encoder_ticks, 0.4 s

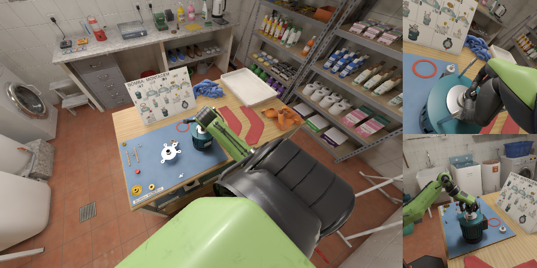R joints 1 27 118 -93 48, 455 -334 201, 0 0 -100, 74 -67 0, 11, tips 17 29 107, 18 64 108, 6 45 63, -10 43 55. Torso joints 876. Base. Head -38 56. Camera 106 -44 799, 44 -35 -83, -62 -78 0
2060,2351,3390,995,2594,11,17,29,107,18,64,108,6,45,63,-10,43,55,876,0,0,2048,1611,2687

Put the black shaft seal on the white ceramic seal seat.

2045,2347,3371,1037,2587,0,17,34,105,19,57,105,6,45,63,-10,43,55,876,0,0,2048,1611,2687
